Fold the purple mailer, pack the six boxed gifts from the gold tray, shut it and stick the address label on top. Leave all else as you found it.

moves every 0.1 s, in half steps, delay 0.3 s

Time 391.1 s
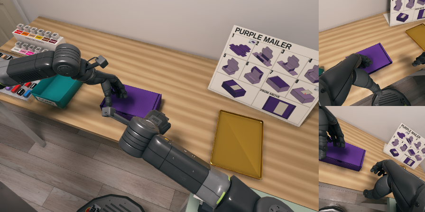C556 R498649321484598508553502585063t515510625i521587626m504589625r488588622l473589609e553609250 L467648350527585454465464413083t515503625i521405626m504406625r487405622l472405607e365614342

R597488455498506502500t500510500i500495500r500495500l500494499e526460402 L549486441496478529500t500492499i500509499m500511500r500511500l500506500e614488507
R600488452498506500500t500504500i500495500m500493500r500493500 L549488441494478530500t500490500i500504500m500506500r500505500l500506500e612470507
R599488455498506500500t500503500i500495500m500495500r500493500l500496500 L547490443493478526500t500489500i500505500m500505500r500505500l500511500e603456505
R599488455498506500500t500505500i500493500m500493500r500493500l500495500 L546492445490478522500t500489500i500505500m500505500r500505500l500505500e592452499
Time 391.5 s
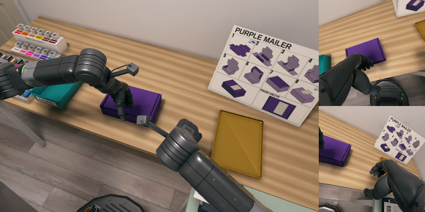C556 R519647312484598507557503582048t515516625i521578626m504580625r488581622l473579610e562602229 L477646338516588455489456411062t515495625i521418625m504418625r487417622l473414609e387615346

R597486457498506500500t500509500r500495500 L541494451484480510500t500497500i500505500m500505500r500505500l500505500e561462497
R597486455498506500500t500506500i500493500m500493500r500493500l500494500 L537498453475482497500t500497500i500504500r500504500e531478500
R595488456500506502500t500506500i500494500m500490500l500495500 L535502454469482490500t500498500i500501500e515502495
R597488455500506502500t500506500i500493500m500493500r500493500l500493500 L537500453468482486500t501490498i500504499m500503499
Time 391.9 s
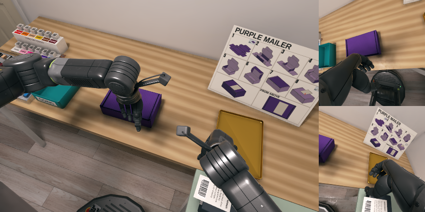C556 R541645303483598507560505580035t515522625i521571626m504572625r488572622l473574609e565592209 L488644326508587451512450414042t515482624i521425625m504425625r488424622l472423609e410607347

R597486455498506500500t500510500i500494500m500495500r500495500l500490500 L537502451468482486500t500499500i500501500m500501500
R589488459498506500500t500505500i500494500m500495500r500495500l500495500 L537504451469482488500t500500501m500499500
R556490474t500505500i500495500m500495500r500495500l500495500 L537506451469482488500t500503501
R518496490t500504498i500497499m500498499r500495500 L537506451469482488500t500501500i500499500m500499500
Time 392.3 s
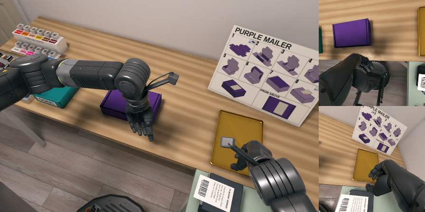C556 R563643294482598507563506577018t515530625i521563626m504563625r488565622l473566609e564585194 L497644316522573436519432429033t515477624i521429625m504428625r488427622l472425609e415606345

Rt500511497i500494498m500498499 L535506452469482488500
Rt500503499i500498499 L535506452468482486500
Rt500505498i500496499m500497499 L535512454468482486500
Rt501508497i500495499m500496499 L536518456471484488500
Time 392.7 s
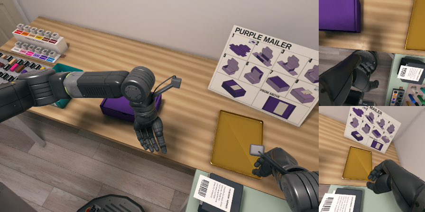C556 R573642289482598507565507576006t516537624i521557625m504559625r488559622l473560609e562582189 L507645305537555425521416449037t515479625i521428625m504427625r488427622l472425609e417615340

Ri500495498 L536532460478488492500
Ri500496499 L539546463487492495500
Rt499493503i500503501m500502502 L537560472
L534570478e526514468
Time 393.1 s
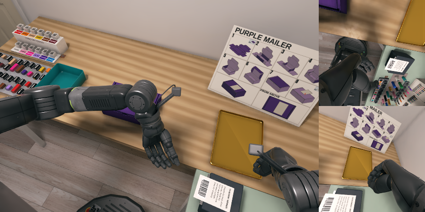C556 R573642289482598507565507576000t516543622i521554624m504555624r488558622l473560609e562582189 L516648295551533420517406472037t515479624i521427625m504427625r488427622l472425609e418624333

L533576483e528512468
Rm500501500 L532570485e529506473
L517544492e520500488
L504514499
